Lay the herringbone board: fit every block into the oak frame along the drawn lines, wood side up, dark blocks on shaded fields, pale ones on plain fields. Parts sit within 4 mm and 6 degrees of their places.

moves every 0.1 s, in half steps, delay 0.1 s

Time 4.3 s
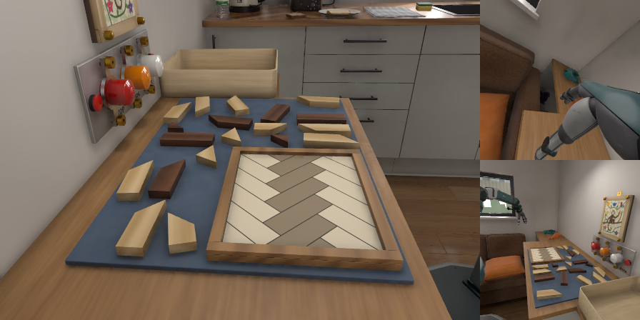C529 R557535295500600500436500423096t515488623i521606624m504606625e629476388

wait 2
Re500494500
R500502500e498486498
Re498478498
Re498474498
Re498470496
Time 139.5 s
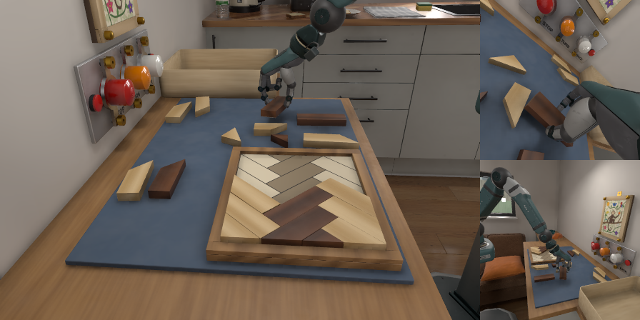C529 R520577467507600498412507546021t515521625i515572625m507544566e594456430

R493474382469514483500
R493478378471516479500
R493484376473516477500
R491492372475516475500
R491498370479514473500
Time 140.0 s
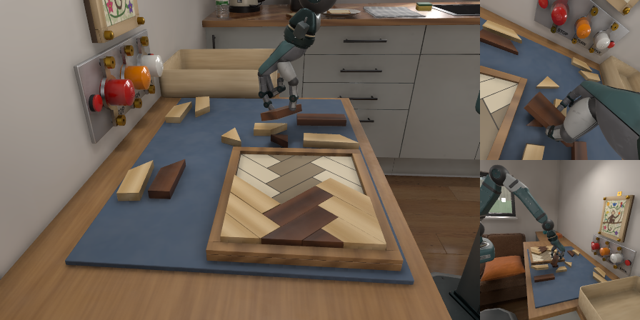C529 R519572438521594473421533552021t515521625i515572625m507544565e594454419

R491502370483514471500
R493504370487514471500
R493506370491514470500
R493512376495514470500
R493518388499514472500
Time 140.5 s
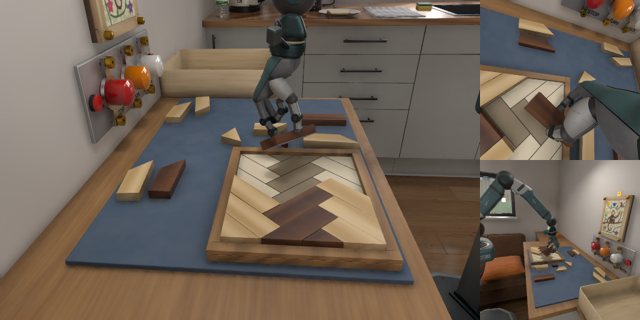C529 R518572404540582458440558556021t515521625i515572625m507544565e585459408

R497524418501510480500
R498524454501504488500
R499514482
hold
hold
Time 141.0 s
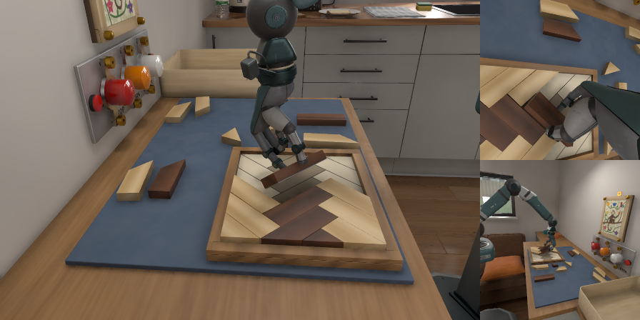C529 R518577388548576456452564560021t515521625i515572625m507544565e579464402

R500500502
hold
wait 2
R500508500500502500500
R500516500500504500500
R502520500
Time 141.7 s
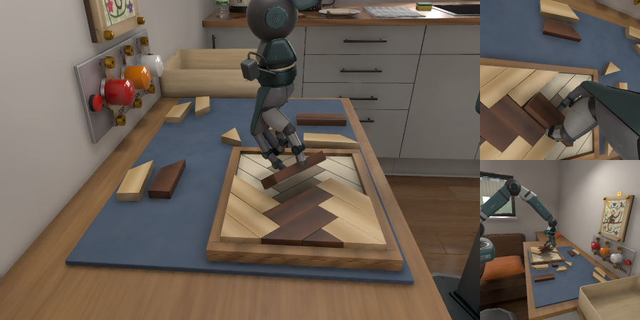C529 R518579388547576456453564560021t515521625i515572625m507544565e579465402

R502518502
R500516500
R498512500
R498508498
hold
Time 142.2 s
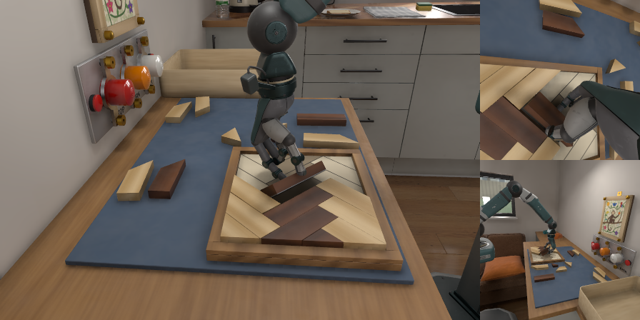C529 R518582388547576455453564560021t515521625i515572625m507544565e577466402

hold
hold
R500488500
R500474500
R500468500
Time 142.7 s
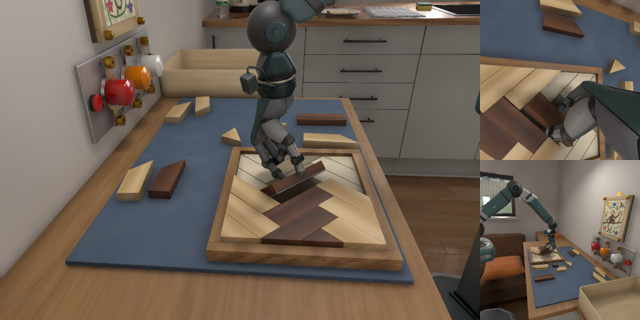C529 R517579388547576455453564560021t515521625i515572625m507544565e578465402

R500472500
R500482500
hold
hold
hold
hold
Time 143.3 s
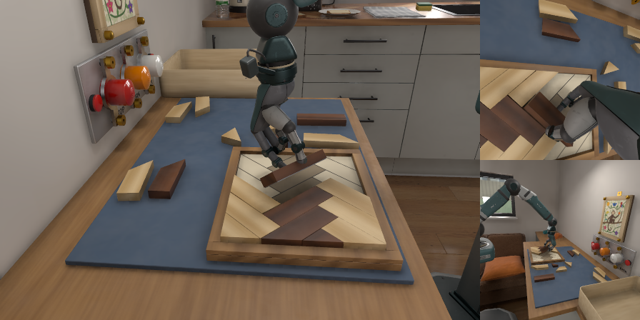C529 R517576388547576455453564560021t515521625i515572625m507544565e580464402

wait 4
R504500502500500506500
R508500504498500510500
R510498506498500510500
R508500504498500508500
R504512502500500506500
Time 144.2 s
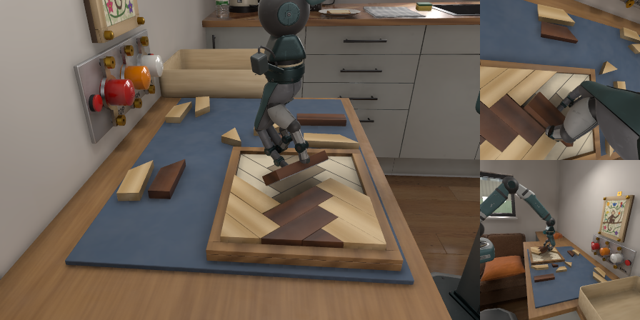C529 R519577389541579455448561560021t515521625i515572625m507544565e583461403

R502520500
R500524500t501506499
R500522500
R500518500
R500512500
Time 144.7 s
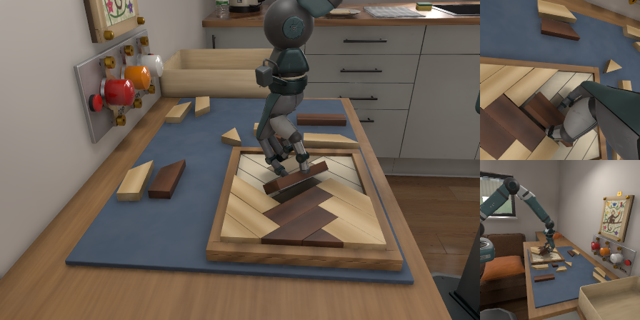C529 R519582389541580455448561560021t515521625i515572625m507544565e581463402

R498506500
R498502500
R498502500
hold
hold
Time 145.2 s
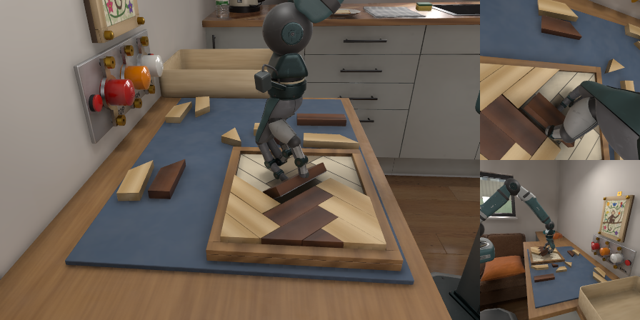C529 R519583389540580455448561560021t516521625i515572625m507544565e580463402

hold
R500494500t500503499i500496499
R500490500t500501500i500499500
R500490500t500498500i500502500
R500494500t500496500i500504500
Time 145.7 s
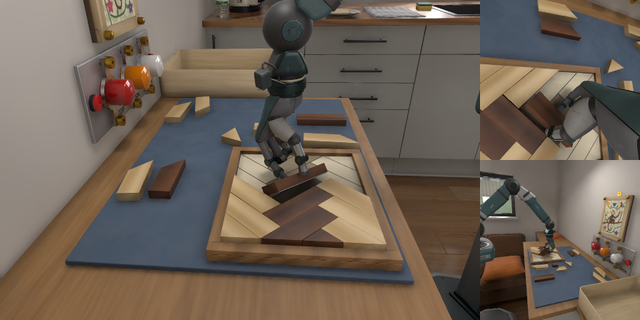C529 R519582389540580455448561560023t515520625i515573626m507544565e581463402

Rt500491500i500509500m500500502
Rt500493500m500499506
Ri500505500m500500506
Ri500501500m500500506
hold
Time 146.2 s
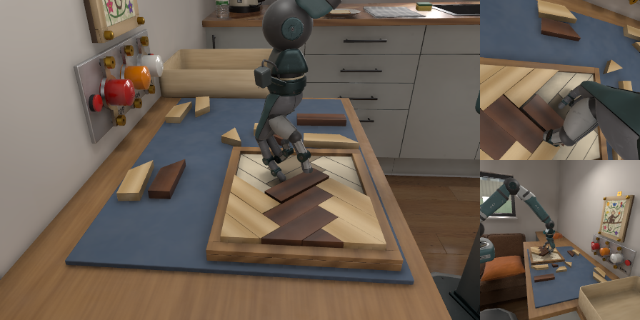C529 R519581389540580455448561560035t515513625i515581625m507544572e581463402

Rm500500503
hold
hold
R500498490500498500500
R499498480500494500500
R501500478
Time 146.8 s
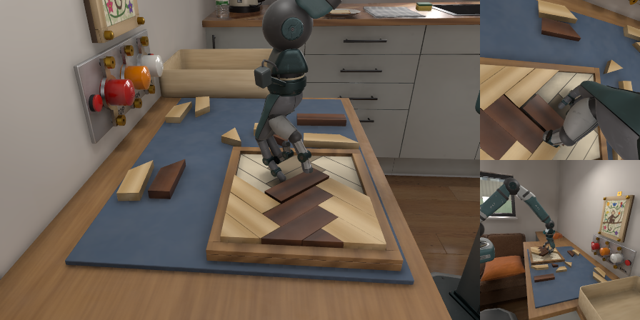C529 R519581387541580455447561559035t515512625i515581625m507544574e581463401

R505500484500496500500
R506500492
R504500494500498500500
R502500496
R502498498
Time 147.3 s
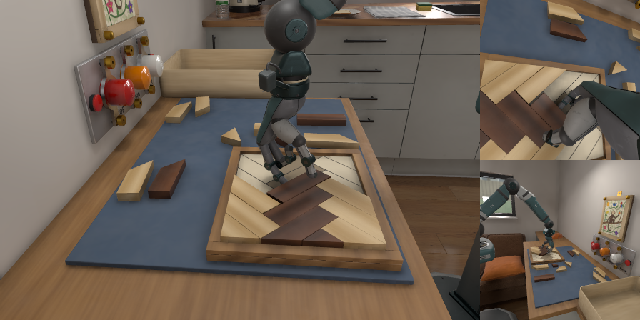C529 R520581384542580457445561558035t515512625i515581626m507544574e581463400

R500492502
R498488504
R498478502
R494468502500500502500
R470466505498492508500
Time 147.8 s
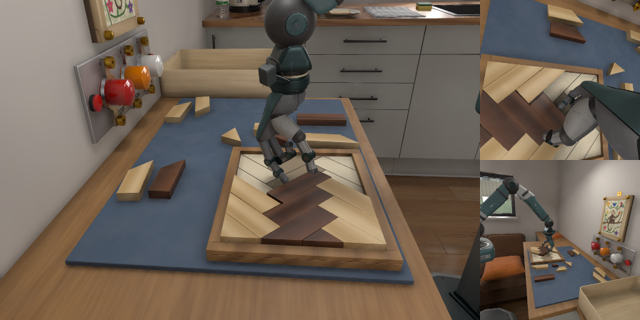C529 R519578384542580457445561558035t515512625i515581626m507544574e583461401

R440470510499482516500
R411480516499474522500
R391486521501468530500
R383498523503464534500
R381506521507464534500
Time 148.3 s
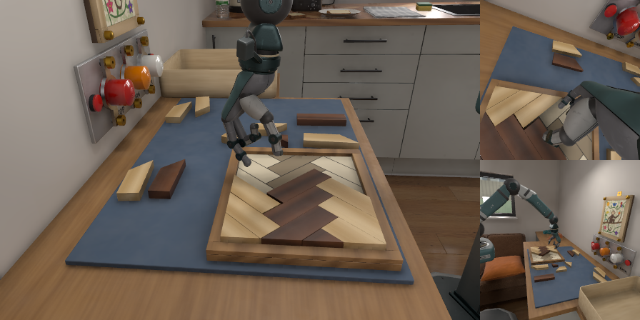C529 R495572389533588467421545541035t515512625i515581626m507544574e577466403

R381514521509464534500
R381518521511464536500
R383520521515466535500
R385524521517466535500
R391530521517468533500
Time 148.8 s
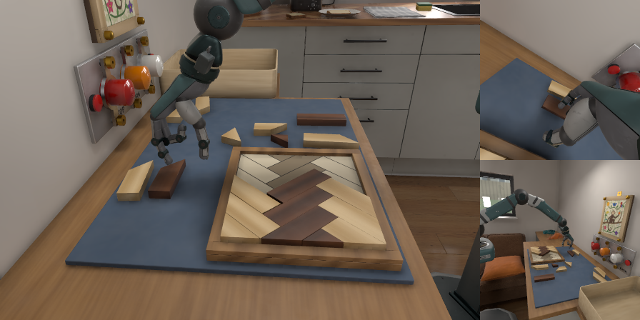C529 R466576395515598484403518518035t515512625i515581626m507544574e564483404

R405532518517474529500
R434532513513482521500
R462530506509490514500
R484518503
hold
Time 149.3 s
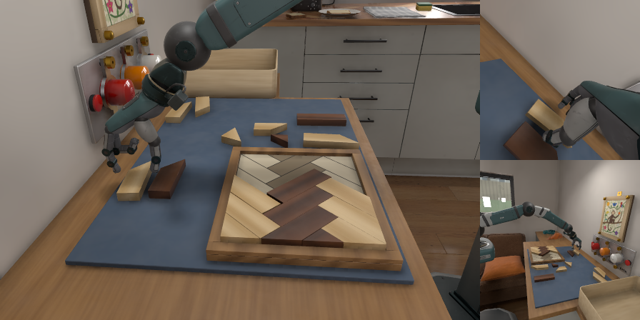C529 R447584398499600497400499501035t515512625i515581626m507544574e558497405

hold
hold
R500500500500500500500
hold
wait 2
R500510498t500505500i500495500
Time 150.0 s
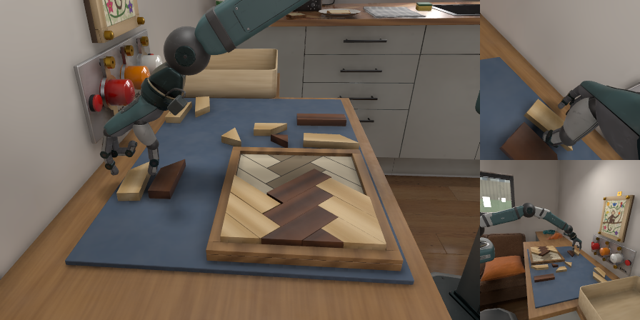C529 R447584399498600497400498501035t515512625i515581626m507544574e558497405

R500518498
R500520498i500495500
R500514500t500504500i500495500
R500508500t500504500i500494500
Rt500504500i500494500
